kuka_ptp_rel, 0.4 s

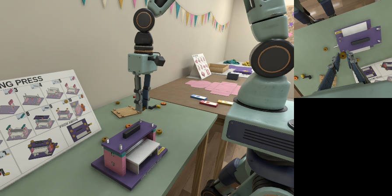R joints -7 16 20 123 -8 41 -146, 382 163 976, 1 1 -100, 2 100 1, 24. Torso joints 385. Base. Camera 43 638 1203, 53 -79 -33, -83 -56 3

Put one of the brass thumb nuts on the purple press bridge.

PTP_REL {A1 -0.69, A2 3.22, A3 -0.79, A4 0.11, A5 -1.85, A6 -3.11, A7 1.37}
GRIP(0.0)
